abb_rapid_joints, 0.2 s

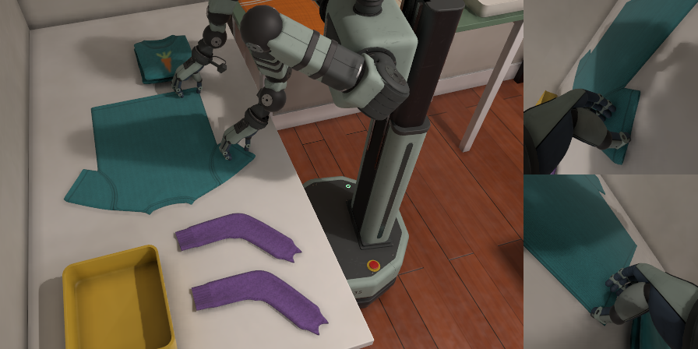R joints 129 -7 -9 116 -16 24 -8, 509 -190 13, 0 -1 -100, 99 17 0, 40, tips 12 13 105, 18 65 105, 3 65 105, -10 66 102. L joints 123 -8 44 133 60 29 53, 387 76 14, 0 -1 -100, -99 -16 0, 39, tips 13 -13 105, 18 -65 105, 3 -65 105, -10 -66 102. Torso joints 671. Base. Camera 440 999 1001, -9 -64 -76, -99 13 0
T_ROB_R: MoveAbsJ [128.8,-6.9,-9.0,115.8,-16.1,23.5,-7.7], vmax, fine, tool0;
T_ROB_R: g_MoveTo 39.9;
T_ROB_R: Set_thumb [12.3,12.7,105.0];
T_ROB_R: Set_index [17.6,65.3,104.9];
T_ROB_R: Set_middle [3.4,65.2,104.9];
T_ROB_R: Set_ring [-10.4,66.2,102.3];
T_ROB_L: MoveAbsJ [123.2,-8.2,44.1,133.4,60.1,28.5,52.7], vmax, fine, tool0;
T_ROB_L: g_MoveTo 39.3;
T_ROB_L: Set_thumb [12.6,-13.2,105.1];
T_ROB_L: Set_index [17.6,-65.4,105.0];
T_ROB_L: Set_middle [3.5,-64.7,105.2];
T_ROB_L: Set_ring [-10.4,-65.9,102.2];
Set_torso [670.7];
Set_base [0.0,0.0,0.0];

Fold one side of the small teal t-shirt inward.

T_ROB_R: MoveAbsJ [128.5,-6.9,-9.0,115.5,-15.9,23.3,-7.6], vmax, fine, tool0;
T_ROB_R: g_MoveTo 31.7;
T_ROB_R: Set_thumb [12.3,18.7,104.0];
T_ROB_R: Set_index [17.6,60.3,105.0];
T_ROB_R: Set_middle [3.4,61.2,104.9];
T_ROB_R: Set_ring [-10.4,61.2,102.3];
T_ROB_L: MoveAbsJ [122.7,-8.5,43.8,133.2,60.1,28.9,52.9], vmax, fine, tool0;
T_ROB_L: g_MoveTo 31.4;
T_ROB_L: Set_thumb [12.6,-18.2,104.1];
T_ROB_L: Set_index [17.6,-60.4,105.0];
T_ROB_L: Set_middle [3.5,-59.7,105.2];
T_ROB_L: Set_ring [-10.4,-60.9,102.2];
